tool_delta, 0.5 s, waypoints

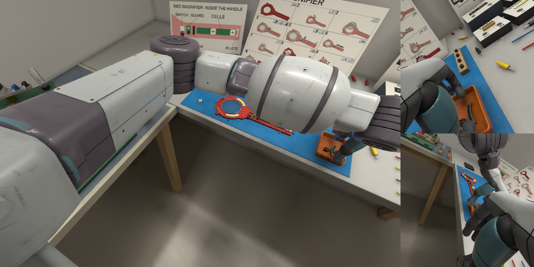R 519 432 106, -17 98 10, -62 -18 76, 38, tips 21 29 153, 30 87 155, 6 87 154. L 414 476 301, 0 100 1, -50 1 -87, 29, tips 24 -24 133, 25 -92 135, 9 -55 85. Base. Camera 500, 0 80 60, 100 0 0

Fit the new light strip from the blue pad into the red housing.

R500500500t500501500i500500500m500500500 L466477475500500505499t500499500i500500500m500500507
